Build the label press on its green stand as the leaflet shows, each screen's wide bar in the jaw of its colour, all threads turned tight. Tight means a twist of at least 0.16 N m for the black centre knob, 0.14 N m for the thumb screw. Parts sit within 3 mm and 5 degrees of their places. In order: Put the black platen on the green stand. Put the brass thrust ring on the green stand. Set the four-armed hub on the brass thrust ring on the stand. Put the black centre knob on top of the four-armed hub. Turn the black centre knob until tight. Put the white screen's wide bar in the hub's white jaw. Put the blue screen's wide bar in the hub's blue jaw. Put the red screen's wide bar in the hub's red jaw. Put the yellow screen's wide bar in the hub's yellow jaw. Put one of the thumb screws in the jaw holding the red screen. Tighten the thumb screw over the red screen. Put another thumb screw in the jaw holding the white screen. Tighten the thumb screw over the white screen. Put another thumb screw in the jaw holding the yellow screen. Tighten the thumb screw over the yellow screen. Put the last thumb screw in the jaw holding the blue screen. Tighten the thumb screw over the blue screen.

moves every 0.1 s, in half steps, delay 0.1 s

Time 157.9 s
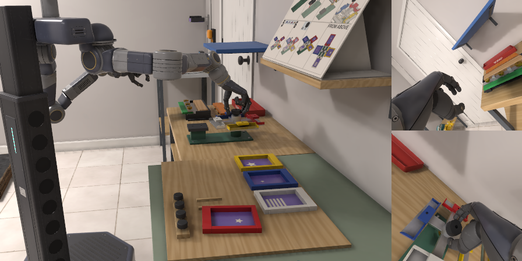C518 R538600628500600499593500538046t515516624i524577625m506578625r490540563l479540557e474541549 L431588738550577540431563465027t515474624i524432625m506432625r490460566l478461560e329611685

R498496500502426500500r500500502l500500502
R498498500502426500500r500500502
R500498498500422500500
R500498500500420498500r500500501
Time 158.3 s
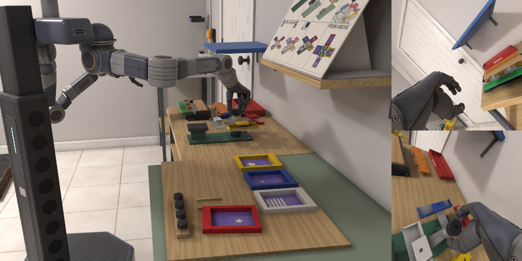C518 R538600628500600500558500581046t515516624i524577626m506578625r490540565l478539559e473549549 L431588738550577540430563465027t515474624i524432625m506432625r490460566l478461560e329611685

R498498500500412498500t500505500i500494500m500495500
R496500498500402500500
R496498500500420500500i500494500m500495500
R496498500500460498500t500504500i500499499m500495500
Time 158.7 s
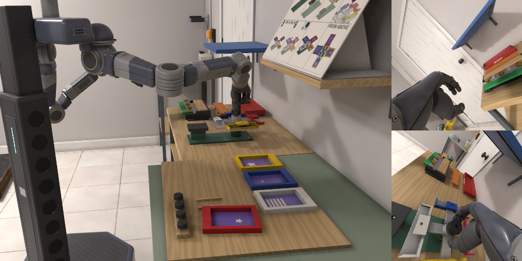C518 R538600628500600501496499600038t515520624i524573626m506573625r490540566l478539559e480554561 L431588738550577540430563465027t515474624i524432625m506432625r490460566l478461560e329611685

R498496498500488498500m500495500
Rt500504500m500499500
Rt500504500m500500499
R498500498498524500500t500502500m500497499e491494479
